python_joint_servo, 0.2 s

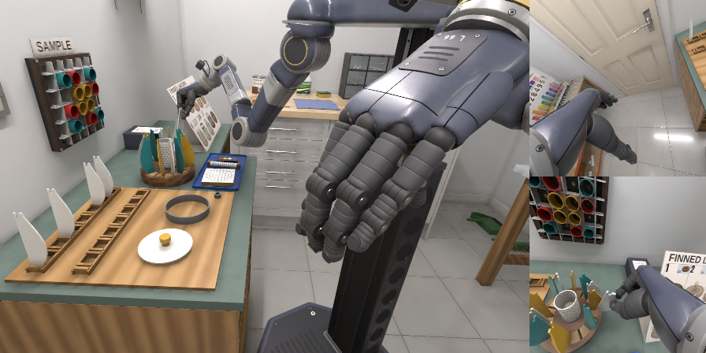R joints 62 37 25 87 26 -97 -17, 314 -631 195, 37 24 -90, 63 -78 5, 0, tips 15 37 125, 17 50 125, 7 45 63, -10 43 56, -22 41 51. L joints 86 80 -49 127 83 -99 33, 361 311 359, 0 0 -100, -100 0 0, 96, tips 15 12 123, 21 -106 124, 4 -106 125, -13 -107 122, -28 -104 102. Torso joints 651. Base. Camera 537 449 485, -43 -79 -44, -89 46 5
right.servo_j([1.081, 0.646, 0.434, 1.526, 0.454, -1.693, -0.298])
right.gripper.move(0.000)
right.move_thumb(0.015, 0.037, 0.125)
right.move_index(0.017, 0.050, 0.125)
right.move_middle(0.007, 0.045, 0.063)
right.move_ring(-0.010, 0.043, 0.056)
right.move_little(-0.022, 0.041, 0.051)
left.servo_j([1.503, 1.389, -0.858, 2.212, 1.456, -1.725, 0.572])
left.gripper.move(0.096)
left.move_thumb(0.015, 0.012, 0.123)
left.move_index(0.021, -0.106, 0.124)
left.move_middle(0.004, -0.106, 0.125)
left.move_ring(-0.013, -0.107, 0.122)
left.move_little(-0.028, -0.104, 0.102)
torso.move(0.651)
base.move(0.000, 0.000, 0.000)

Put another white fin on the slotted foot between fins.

right.servo_j([1.055, 0.581, 0.440, 1.502, 0.491, -1.633, -0.350])
right.move_thumb(0.018, 0.049, 0.121)
right.move_index(0.018, 0.046, 0.123)
right.move_ring(-0.011, 0.042, 0.056)
right.move_little(-0.021, 0.041, 0.051)
left.servo_j([1.505, 1.388, -0.858, 2.212, 1.455, -1.724, 0.571])
